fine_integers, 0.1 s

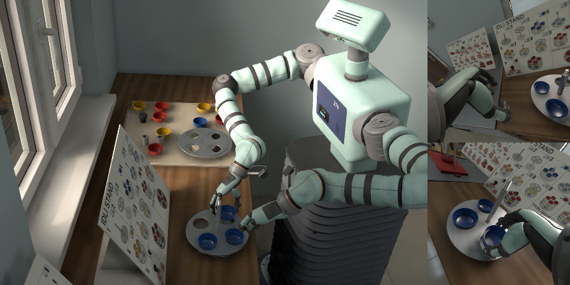R 461 106 61, -4 31 -95, 99 14 0, 49, tips 13 9 104, 18 71 105, 3 72 105. L 468 313 203, 11 -35 -93, -97 -24 -2, 27, tips 14 -12 90, 13 -66 91, 5 -36 62. Base. Camera 842 1094 1070, -25 -77 -58, -96 28 5
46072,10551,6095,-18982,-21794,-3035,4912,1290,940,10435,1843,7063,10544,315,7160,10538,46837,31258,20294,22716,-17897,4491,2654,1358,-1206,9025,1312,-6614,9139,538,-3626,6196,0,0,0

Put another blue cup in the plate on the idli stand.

46080,10663,5422,-19138,-21960,-2719,3388,1274,2007,10341,1768,6540,10511,389,6727,10424,46839,31265,20292,22719,-17896,4486,2682,1352,-1216,9018,1310,-6625,9181,539,-3665,6152,3,7,2
